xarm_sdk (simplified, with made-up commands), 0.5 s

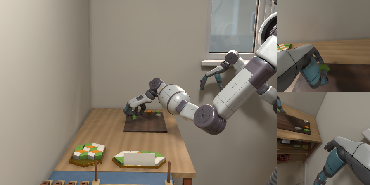R 528 -315 1004, 0 0 -100, 100 0 0, 119, tips 21 -14 152, 30 130 154, 6 130 155. L 820 192 877, 32 -21 -92, -56 -83 0, 12, tips 24 -35 133, 26 -80 135, 9 -55 79. Base. Camera -196 1636 1384, 55 -81 -20, -83 -56 1
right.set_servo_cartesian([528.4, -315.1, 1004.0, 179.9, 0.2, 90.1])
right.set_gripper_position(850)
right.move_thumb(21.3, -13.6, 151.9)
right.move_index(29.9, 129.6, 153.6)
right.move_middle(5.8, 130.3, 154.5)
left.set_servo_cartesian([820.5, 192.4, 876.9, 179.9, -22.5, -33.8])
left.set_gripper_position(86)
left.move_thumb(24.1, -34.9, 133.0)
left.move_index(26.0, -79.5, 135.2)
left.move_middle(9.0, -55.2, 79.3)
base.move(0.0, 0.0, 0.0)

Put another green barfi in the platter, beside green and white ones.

right.set_servo_cartesian([528.0, -314.8, 1003.5, 180.0, 0.3, 90.1])
right.move_thumb(21.2, -13.5, 151.9)
left.set_servo_cartesian([767.4, 349.7, 875.5, 179.8, -22.2, -40.3])
left.set_gripper_position(0)
left.move_thumb(24.3, -41.1, 130.0)
left.move_index(27.0, -71.8, 132.0)
left.move_middle(9.0, -55.3, 79.1)
